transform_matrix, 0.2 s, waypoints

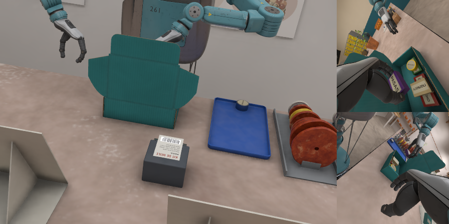R 427 -302 142, 20 -5 -98, 21 98 0, 54, tips 15 12 124, 21 81 125, 4 81 125. L 476 44 178, 26 10 -96, -35 94 1, 60, tips 15 -11 125, 21 -86 126, 4 -86 125. Base. Camera 1772 187 747, -87 -6 -50, -14 98 12
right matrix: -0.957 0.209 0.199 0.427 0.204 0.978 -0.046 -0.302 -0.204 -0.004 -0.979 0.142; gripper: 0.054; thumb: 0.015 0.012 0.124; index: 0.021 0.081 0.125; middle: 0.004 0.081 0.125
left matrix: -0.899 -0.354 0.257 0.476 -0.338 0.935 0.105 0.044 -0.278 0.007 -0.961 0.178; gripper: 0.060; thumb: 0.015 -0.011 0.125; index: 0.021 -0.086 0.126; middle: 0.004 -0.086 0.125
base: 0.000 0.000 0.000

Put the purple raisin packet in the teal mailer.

right matrix: -0.957 0.209 0.199 0.427 0.204 0.978 -0.045 -0.302 -0.204 -0.003 -0.979 0.141; index: 0.021 0.082 0.125; middle: 0.004 0.082 0.125
left matrix: -0.940 -0.203 0.273 0.487 -0.196 0.979 0.055 -0.002 -0.279 -0.001 -0.960 0.157; gripper: 0.045; thumb: 0.016 -0.030 0.123; index: 0.021 -0.078 0.126; middle: 0.005 -0.077 0.124
